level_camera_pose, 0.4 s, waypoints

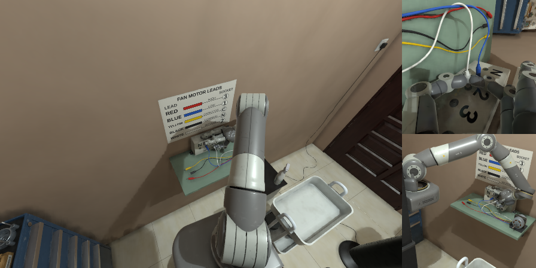R 77 797 634, -77 59 -24, -57 -81 -16, 3, tips 0 -16 157, 30 108 170, 0 10 160, -30 95 176. Base. Camera 858, 0 73 68, 100 0 0
R519699408423559476443419484003t500500500i500500500m500500500r500500500 B500500500

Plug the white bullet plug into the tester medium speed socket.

R519699410423559476443419484000t500513493i500501500m500476483r500499501
